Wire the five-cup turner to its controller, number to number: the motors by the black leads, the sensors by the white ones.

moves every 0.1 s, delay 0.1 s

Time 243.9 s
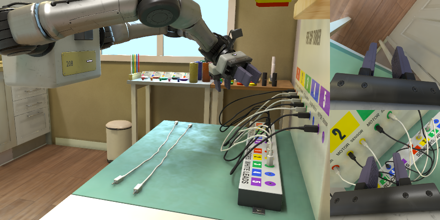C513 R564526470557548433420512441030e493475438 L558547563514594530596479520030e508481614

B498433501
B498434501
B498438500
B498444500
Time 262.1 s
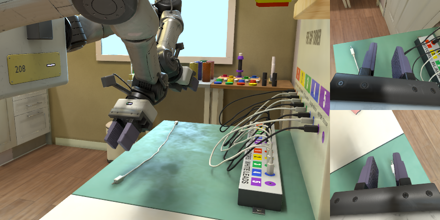C513 R474557415460562432417507555030e480480385 L522541523552545573582499442030e502475558

R502514506491494511500 L484535540500480501500e495523518
R501516502492495509500 L483535537500481501500e494525518
R500513500495497505500 L483534530500482500500e495525515
R500509500 L483533523500484500500e498523507
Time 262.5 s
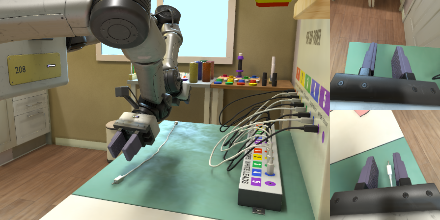C513 R474562417458547423412501548030e482487392 L516554537532546583593500464030e500483563

R501505500500500500500 L489526512500490500500
R501502499 L495517505
L499509501
hold
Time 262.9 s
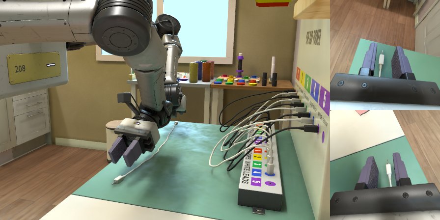C513 R474565417457545422412500548030e482489394 L511565544519545587598500479030e500491565

hold
hold
hold
R499504500500499500488 L501504501500500500488
R498510500500498500500 L501510501
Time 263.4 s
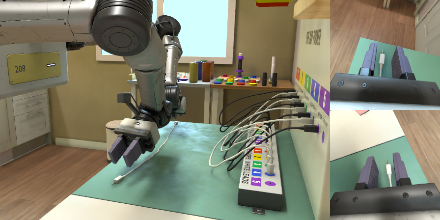C513 R474565417458545421412500547030e482490394 L512566544519545587598499479030e500491565

R498517500 L500517501500500501500
R500521499 L500520500
R500519499 L500518500
R500513500 L501513500
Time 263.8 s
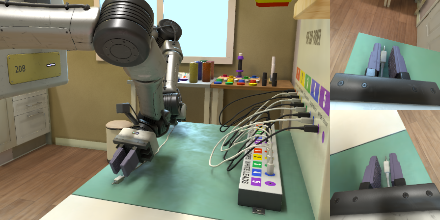C513 R474573417459545421411500546018e482496395 L512573544518545587598500479018e502496563

R500507501 L500507500
hold
hold
R501501500501500500482 L500502500499500500482
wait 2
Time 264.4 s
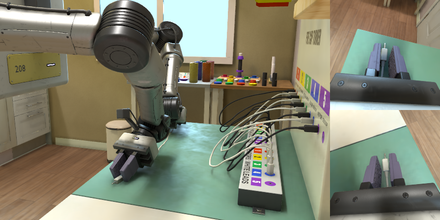C513 R474574417459545421411500546018e482497396 L512574544519545587598500479018e502496562

hold
hold
hold
hold
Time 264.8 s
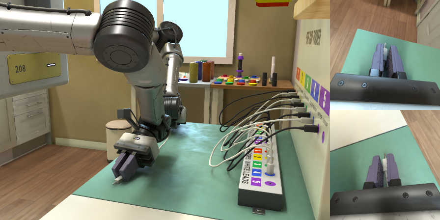C513 R474574417459545421411500546010e482497395 L512574544518545587598500479010e502497562

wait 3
R498495502501500499500 L502494500500502500500
R499489503503501497500 L505485499500504500500
R502482506506504493500 L514471495500509500500
R505478508509506489500e498473488 L523461490500515499500
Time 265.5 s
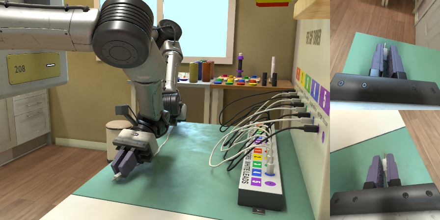C513 R474572418460549423412501547010e482495395 L513570544522546586597500475010e501495563

R510477503510507487500 L529457481500518499500e499465497
R515478496511507487500 L530459473501518499500e503467488
R519479489510506488500 L529461465501517499500e505470482
R521479486509506489500 L528463462500516499500
